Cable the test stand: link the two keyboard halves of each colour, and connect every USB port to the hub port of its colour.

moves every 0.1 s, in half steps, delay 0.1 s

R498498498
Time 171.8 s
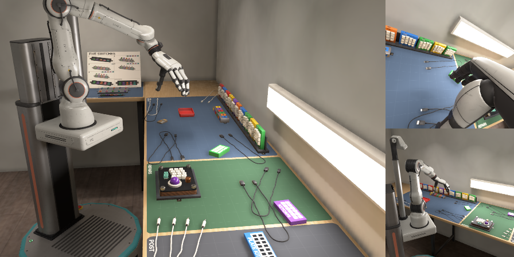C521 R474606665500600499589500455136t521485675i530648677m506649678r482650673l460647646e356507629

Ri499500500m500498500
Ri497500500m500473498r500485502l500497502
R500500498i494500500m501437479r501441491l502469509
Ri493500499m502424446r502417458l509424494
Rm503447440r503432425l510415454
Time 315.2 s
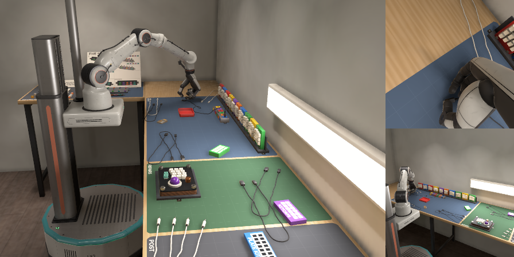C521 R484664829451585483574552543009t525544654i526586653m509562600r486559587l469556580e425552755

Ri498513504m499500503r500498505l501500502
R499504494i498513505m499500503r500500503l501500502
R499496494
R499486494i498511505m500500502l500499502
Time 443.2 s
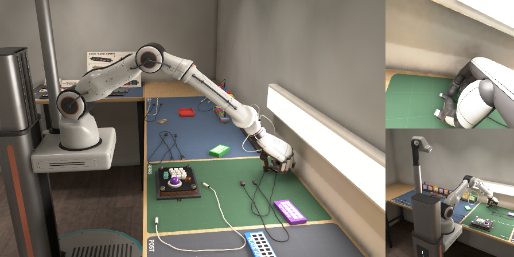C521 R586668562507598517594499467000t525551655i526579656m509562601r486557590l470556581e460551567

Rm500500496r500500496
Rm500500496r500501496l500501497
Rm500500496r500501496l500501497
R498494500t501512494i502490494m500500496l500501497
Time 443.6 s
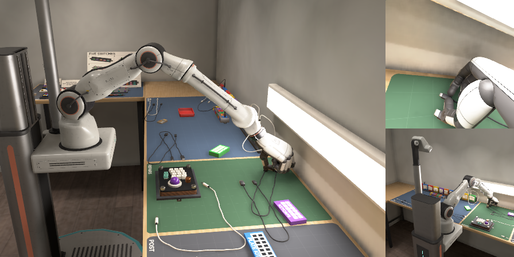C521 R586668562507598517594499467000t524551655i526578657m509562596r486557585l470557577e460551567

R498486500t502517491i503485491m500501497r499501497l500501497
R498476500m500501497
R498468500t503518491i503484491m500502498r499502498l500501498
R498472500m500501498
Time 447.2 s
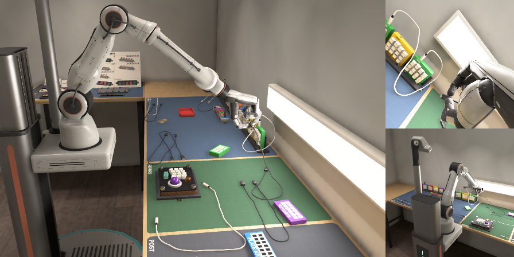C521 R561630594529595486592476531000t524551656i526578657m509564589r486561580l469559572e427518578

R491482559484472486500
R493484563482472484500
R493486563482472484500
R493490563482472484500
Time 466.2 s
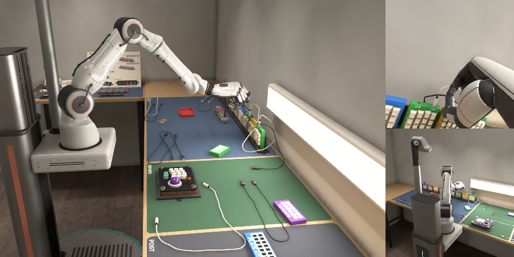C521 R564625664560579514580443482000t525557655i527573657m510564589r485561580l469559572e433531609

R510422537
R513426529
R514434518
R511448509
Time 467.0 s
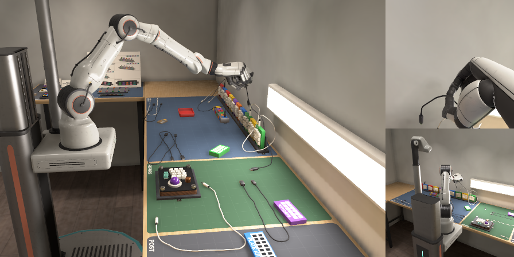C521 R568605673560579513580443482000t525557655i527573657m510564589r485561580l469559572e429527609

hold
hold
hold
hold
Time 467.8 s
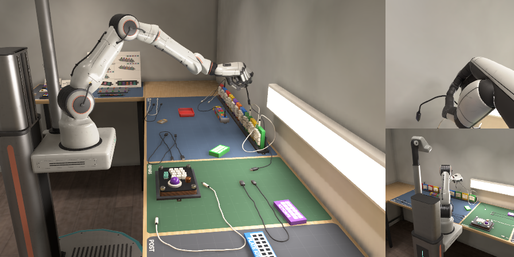C521 R568605673560579513580443482000t525557655i527573657m510564589r485561580l469559572e429527609

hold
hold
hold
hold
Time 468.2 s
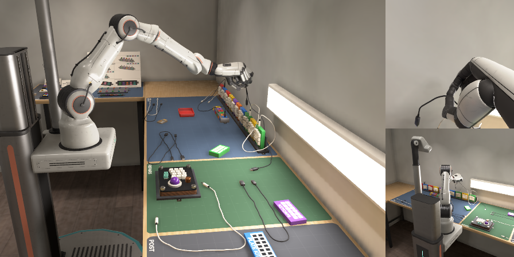C521 R568605673560579513580443482000t525557655i527573657m510564589r485561580l469559572e429527609

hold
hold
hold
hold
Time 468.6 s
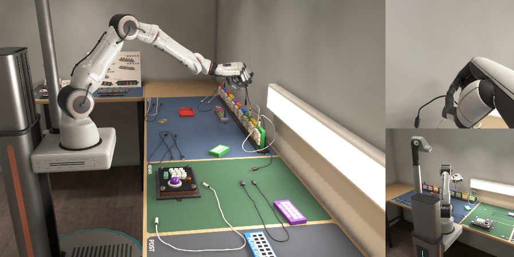C521 R568605673560579513580443482000t525557655i527573657m510564589r485561580l469559572e429527609

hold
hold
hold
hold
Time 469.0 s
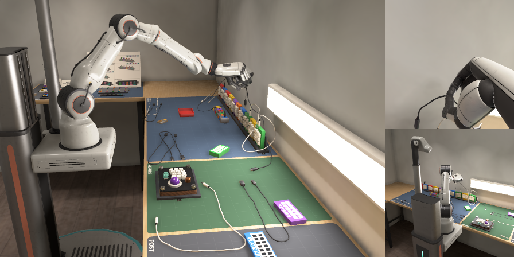C521 R568605673560579513580443482000t525557655i527573657m510564589r485561580l469559572e429527609

R479498496
R459498497
R433500498
R415506496
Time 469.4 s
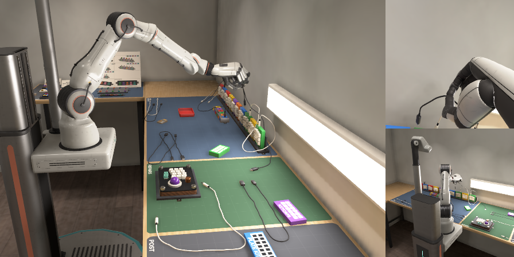C521 R562605673560579514580442482000t525557655i527573657m510564589r485561580l469559572e426526608

R403516493
R400524492
R397536494
R397544494
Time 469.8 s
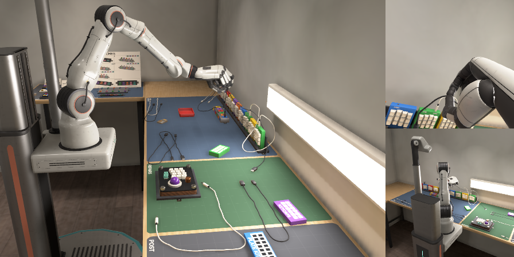C521 R541609672561578514579442482000t525557655i527573657m510564589r485561580l469559572e416519605

R401552494
R407560493
R412564492
R423566493
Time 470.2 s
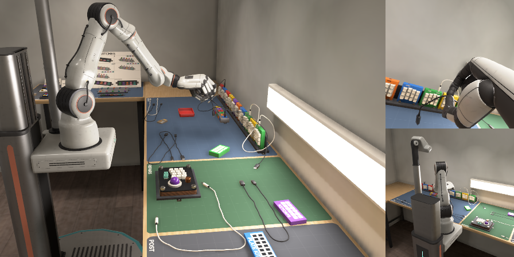C521 R520621671560578514579442481000t525557655i527573657m510564589r485561580l469559572e409517606

R437564493
R449562492
R470552487
R494544483
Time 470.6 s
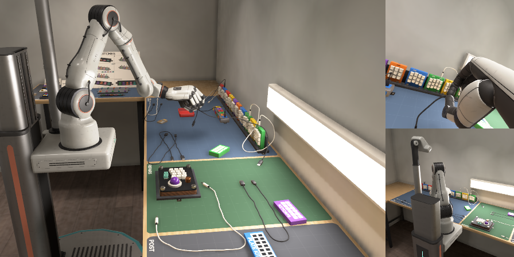C521 R507635670560579514580442482000t525557655i527573657m510564589r485561580l469559572e408519612

R519538476
R534536468
R544538461
R547542456
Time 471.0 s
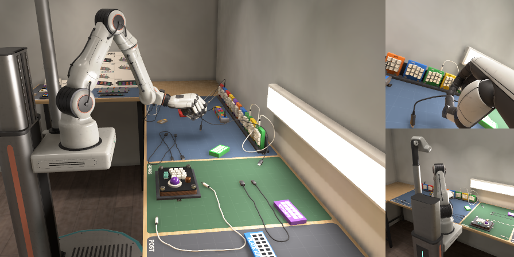C521 R512644665560579514580443482000t525557655i527573657m510564589r485561580l469559572e414523615

R551544454
R550546450
R546544448
R542538449
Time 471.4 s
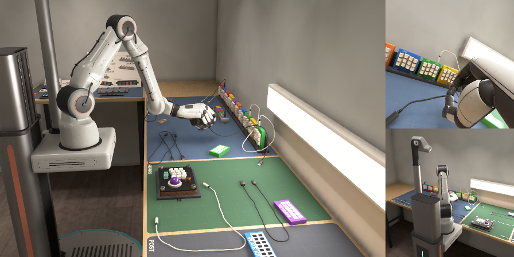C521 R523654654559579514580443482000t525557655i527573657m510564589r485561580l469559572e424529616

R533524456
R524514463
R512504478
hold
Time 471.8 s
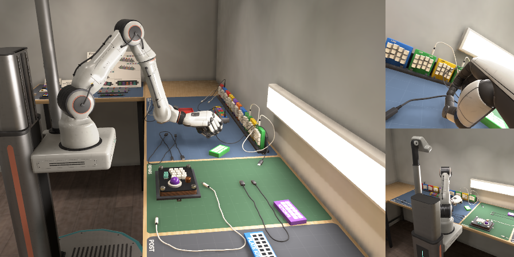C521 R530660646559579514580443482000t525557655i527573657m510564589r485561580l469559572e433533613

hold
R498498498
hold
hold
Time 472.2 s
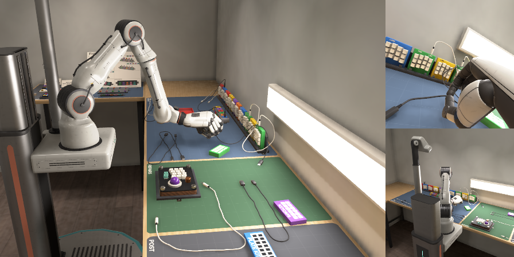C521 R530660646559579514580443482000t525557655i527573657m510564589r485561580l469559572e433533613

Rt501506496i501495496m500499503r500499502l501499502
Rt500496499i499506499m500496506r500498506l502497504
Rt500488502i498514500m499499513r500498508l501497510
Rt500486501i498515501m499500508r500498506l500498506
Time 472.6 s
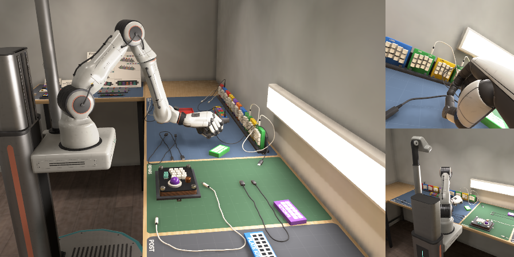C521 R530660646559579514580443482000t524555654i526577656m510561594r486559584l470557576e433533613

Rm500500504r500500503
Rt500497499m500500503r500500503l501500503
Rr500500503
Rm500500503r500500503
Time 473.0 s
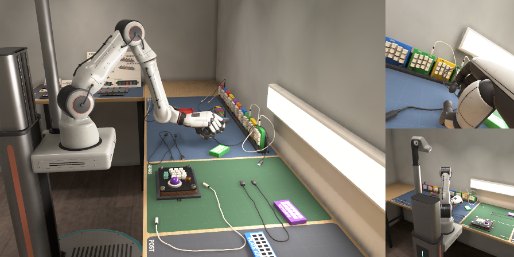C521 R530660646559579514580443482010t524544654i525590657m509561602r486559590l470555582e433533613

Ri500499499m500501503r500499502l500500502
R498496498r500499502l500500501
R496488498
R494476497r500499501
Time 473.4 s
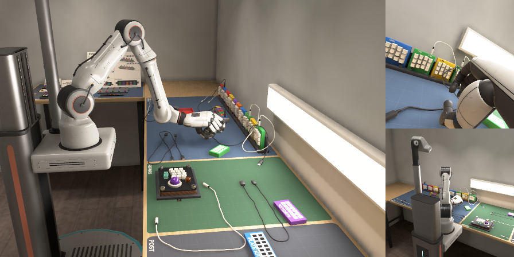C521 R530659646559579514580443482010t524544654i525589656m509562605r486558593l469555585e433533613

R491464495
R489458495
R488460499498494502500
R491470505495484505500
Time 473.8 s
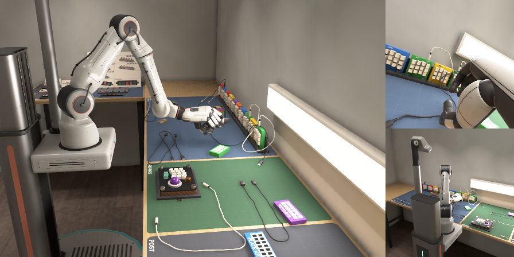C521 R529652646559579514580443482010t524544654i525589656m509562605r486557593l469555585e429528610

R495478511493476509500
R500484514491470513500
R501490512491466513500
R499492512493464513500
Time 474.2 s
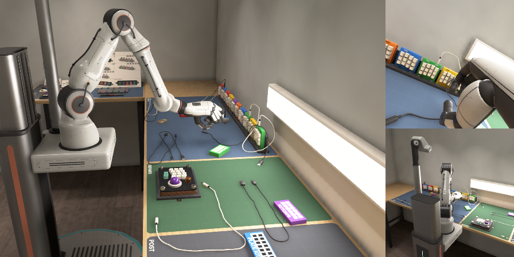C521 R528648649550584519586449501010t524544654i525589656m509562605r486557593l469555585e425522603

R500494516493464513500
R502494516491466513500
R502496516491466513500
R502494516493468513500
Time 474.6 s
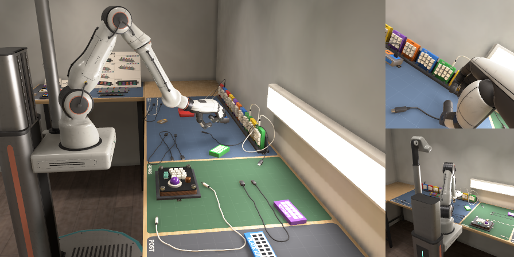C521 R527648653536590524587458527010t524544654i525589656m509562605r486557594l469555585e424520596

R504496514495470513500
R503498512495474511500
R501500512495476511500
R501498512495476509500
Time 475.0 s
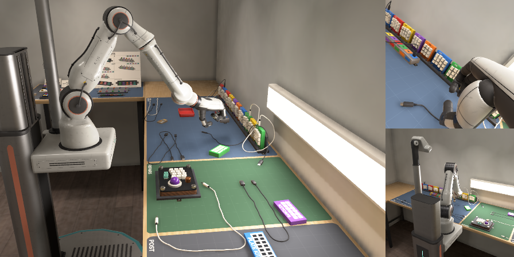C521 R527648656523594525582467547010t524544654i525589656m509562605r486557594l469555585e426520593

R501498512495476509500
R501500510495478509500
R501500512495478509500
R502498514495476511500
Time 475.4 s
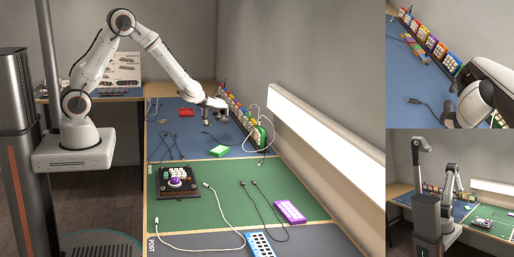C521 R528649658513596523574475562010t524544654i525589656m509562605r486557594l469555585e429522592

R502500514493474511500
R502502514493470511500
R502504516491468513500
R502504516491466513500
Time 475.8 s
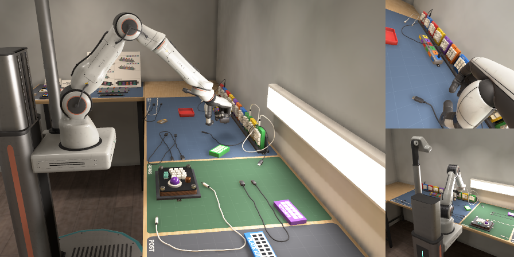C521 R528650662500598519561485578010t524544654i525589656m509562605r486557594l469555585e435526593

R502504518491466513500
R502506518491466513500
R502510518493470513500
R502518514495476511500
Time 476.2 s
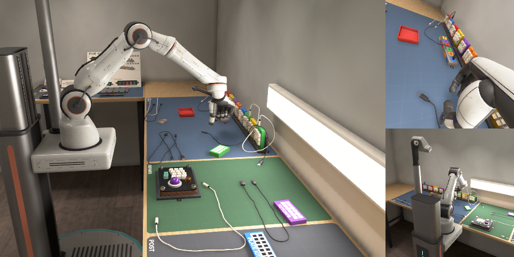C521 R528651666486599510540496591010t524544654i525589656m509562605r486557594l469555585e444534596

R501518510497484506500
R500510504498492502500
R498498500
R498496498
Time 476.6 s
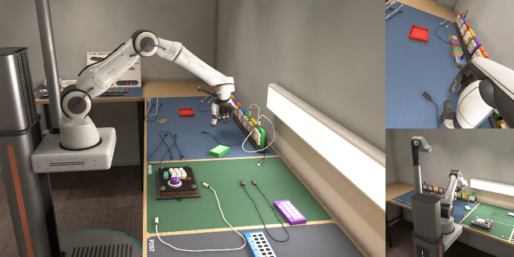C521 R528655667481598505531501595010t524544654i525589656m509562605r486557594l469555585e450542599

hold
hold
R491502505500512500500
R483506510500522500500
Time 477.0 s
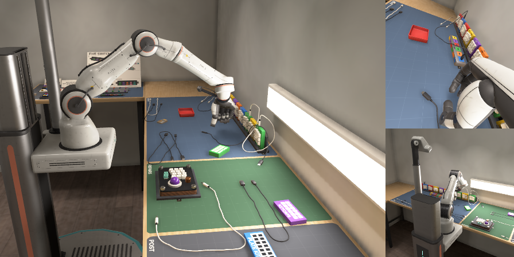C521 R528655668481598506532500595010t524544654i525589656m509562605r486557594l469555585e449542599

R477508513500526498500
R476510515500528498500
R470518520500526498500
R466526522500524498500
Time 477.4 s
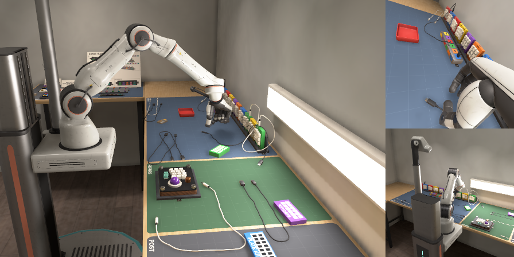C521 R524657671483598510550500586010t524544654i525589656m509562605r486557594l469555585e444536600

R472528517500516500500
R483526510
R492520503
R496516500
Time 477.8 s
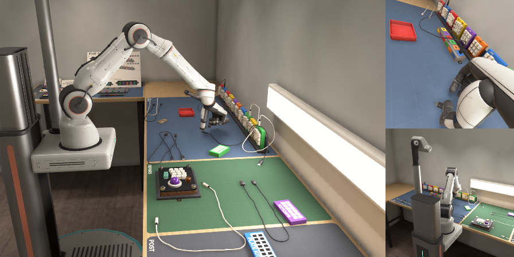C521 R519664675484598511558500581010t524544654i525589656m509562605r486557594l469555585e442535603

R498510498
R498506498
R498502498
R500502498
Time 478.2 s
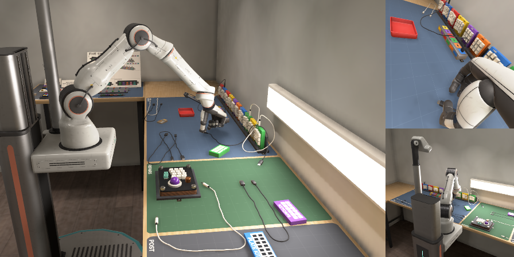C521 R519666675484598511558500582010t524544654i525589656m509562605r486557594l469555585e443536603

hold
hold
R498490498
R498482496
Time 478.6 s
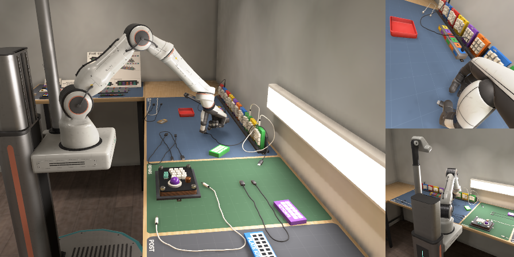C521 R519667675484598511558500581010t525544654i525589656m509562605r486557594l469555585e443536603

R496478486
R497480474
R496484470
R497490472
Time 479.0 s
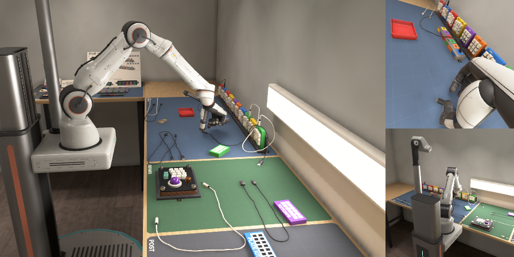C521 R519663672484598511558500581010t525544654i525589656m509562605r486557594l469555585e441534601

R498494482
hold
hold
hold
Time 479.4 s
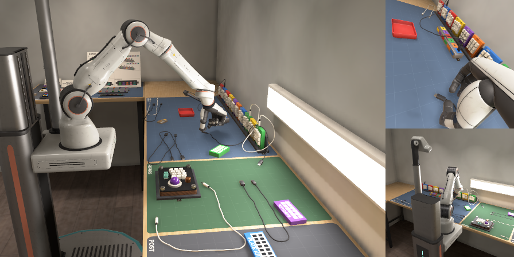C521 R518662669484598511558500581010t525544654i525589656m509562605r486557594l469555585e440532600

R492506501
R488516503500500498500
R490520503
R496516500
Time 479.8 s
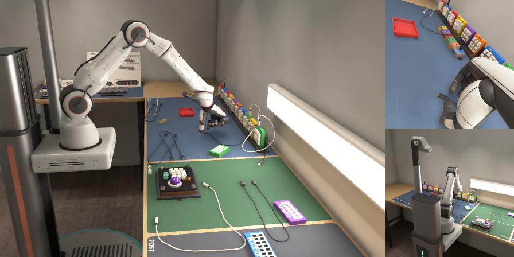C521 R517664670485598511558500581010t525544654i525589656m509562605r486557594l469555585e441533600

R498510498
R498506498
hold
hold
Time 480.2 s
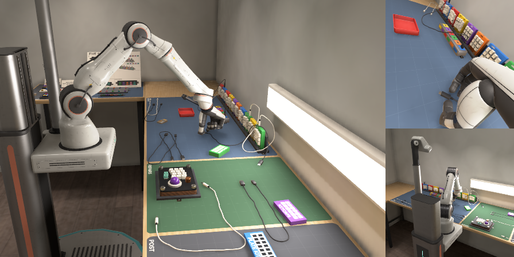C521 R517667670485598511558500582010t525544654i525589656m509562605r486557594l469555585e442534601

hold
R500498498t500504500i501495500
hold
Rt500504500i501495500
Rt500503500i500495500
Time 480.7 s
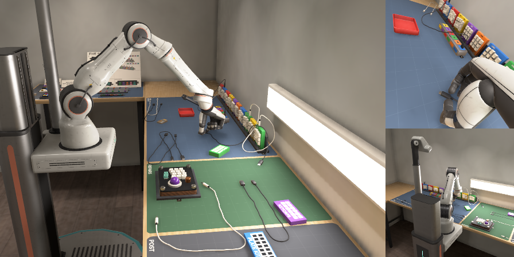C521 R517667670485598511558500581004t525548654i526585656m509562606r486557594l469555585e442534601

Ri500495500
Rt500503500i500495500
Rt500503500i501495500
Rt500504500i501495500
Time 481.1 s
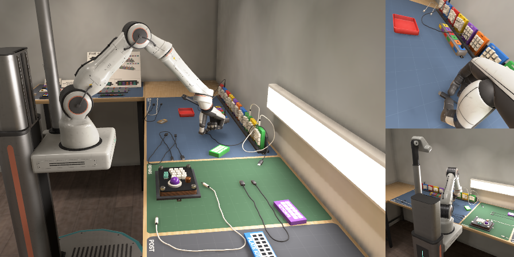C521 R517667670485598511558500581000t525551655i526580657m509562606r486557594l469555585e442534601

Rt500504500i501495500
Rt500501499i500498499m500500499
Rt500503497i500496496m500500496r500501496l501501497
Rt501504497m500499495r500500496l501501496
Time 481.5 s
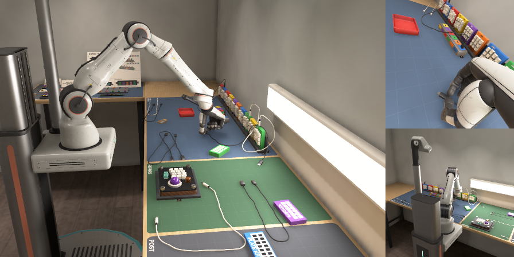C521 R517667670485598511558500581000t524551655i526578658m509562605r486557593l469555585e442534601

Rt501506498i501495498m500500495r500500496
R498500498m500500495r500500496l501501496
Ri501495498m500500496r500500496
R498502498m500500496r500501496l501501497
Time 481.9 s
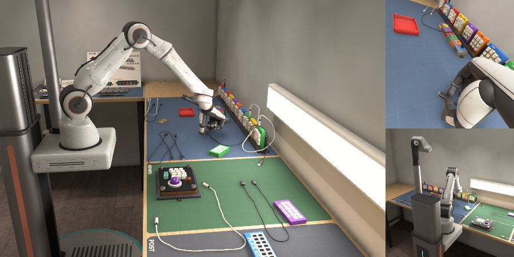C521 R517667670485598511558500581000t524552655i526578657m509562598r486557587l470557579e442534601

Rm500500496r500501496l500501497
R500504498m500500496r500501496l500501497
Rm500500496r500501496l500501497
Rm500501496l500501497
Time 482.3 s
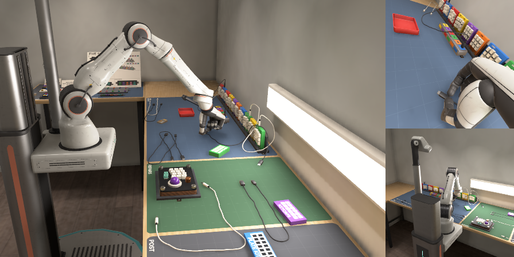C521 R517668670485598511558500581000t524551655i526577657m509562593r486558583l470558575e442535601

Rt501506497r499502498
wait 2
R498500498t500503499i500498499
R496498498t500501500i500500501r500499500
R494496501t500499500i500501500
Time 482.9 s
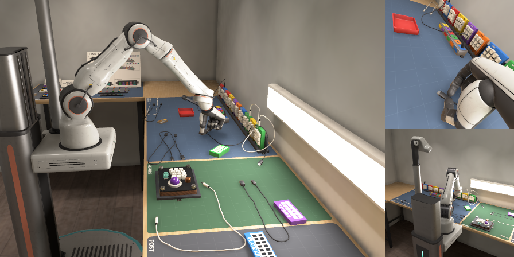C521 R517668670485598511558500581000t524551655i526577657m509563590r486560580l469559573e442535601

R492494503t500498500i500502500
R494494503t500497500i500503500
Ri499505500m500499505r500499503l500499502
Rt500500499m500498510r500499509l501496504
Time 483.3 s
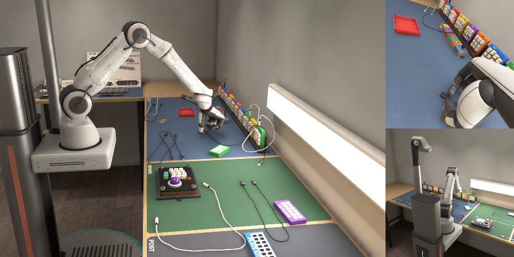C521 R516667671485598511558500581001t524549655i526580657m509563590r486559580l469559573e441534601

Rt500505500i500496500m499499515r500499513l501497511
Rt500507500
Rt500506500i501494500
Rt500500499i500498499
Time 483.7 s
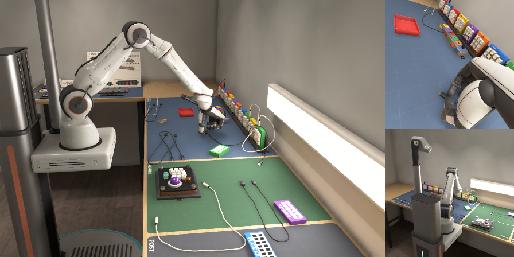C521 R516667671485598511558500581000t524553656i526580658m509561605r486557593l470556583e441534601

Rt501502498i501496497m500501499r500500499l501500500
Rt501504497i501494496m500500495r500500496l501500496
Ri501495497
R498500498m500500495r500500496l501501496
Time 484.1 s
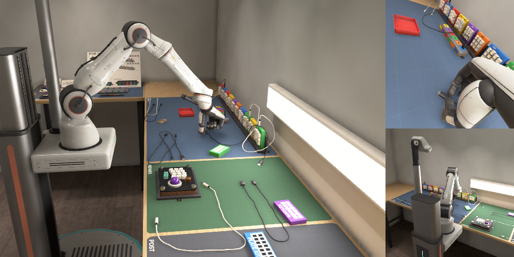C521 R516667671485598511558500581000t524552655i526579657m509562602r486557591l470556582e441534601

Rm500500496r500500496l501501496
R498502498m500500496r500500496
Rm500500496r500501496l500501497
R500502498m500500496r500501496l500501497
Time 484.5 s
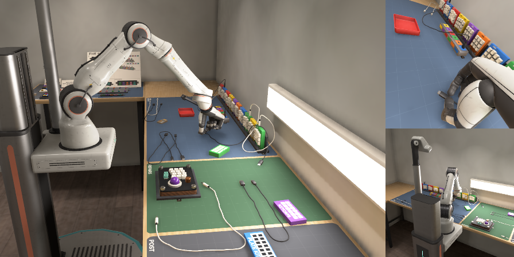C521 R516668671485598511558500581000t524552655i526579657m509562597r486557586l470557577e442534601

Rm500500496r500501496l500501497
R498502498m500500496r500501496l500501497
hold
Rm500502498r499502498l500501499
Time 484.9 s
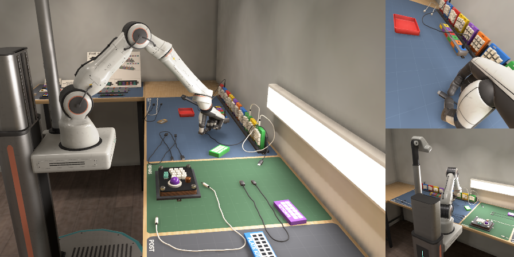C521 R516668671485598511558500581000t524552655i526578657m509562591r486558581l470559573e442534601

hold
R498502496t501506497i501495498m500502499r499502499
R495502495t501508496i501493497
R495502493
R493500493r500501499
R493500491
